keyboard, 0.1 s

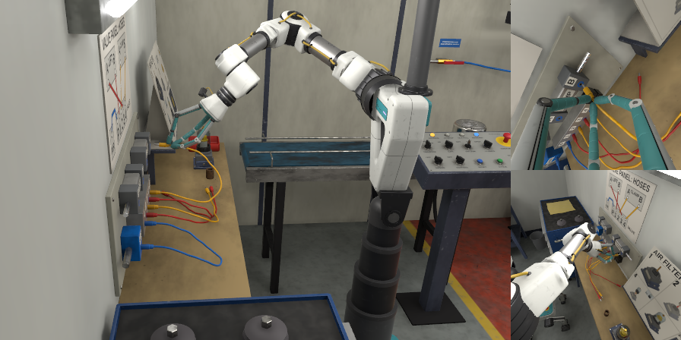R -227 553 1384, -71 69 -14, 67 73 14, 7, tips 0 -18 198, 6 -1 196, -5 -2 197. Base. Camera 1656, 2 41 91, 100 -4 0

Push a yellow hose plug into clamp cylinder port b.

> z6
